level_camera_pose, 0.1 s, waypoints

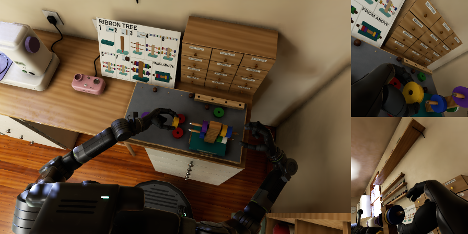R 271 847 279, -97 0 25, 16 -77 62, 58, tips 15 10 124, 23 83 126, 6 83 125, -10 40 66, -21 39 60. L -9 914 361, 94 27 -23, -17 -24 -96, 42, tips 15 -18 124, 24 -75 126, 6 -74 125, -10 -43 56, -22 -41 51. Base. Camera 1059, 0 92 39, 100 0 0
R568712320403500525516423562058t500500500i500500500m500500500r500500500l500500500 L498728340594527477483476404042t500500500i500500500m500500500r500500500l500500500 B500500500

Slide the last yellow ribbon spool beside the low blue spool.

R568712320403500525516423562059i501501500 L505731336596511476479476405027t502471492i498516497m500514496r500501500
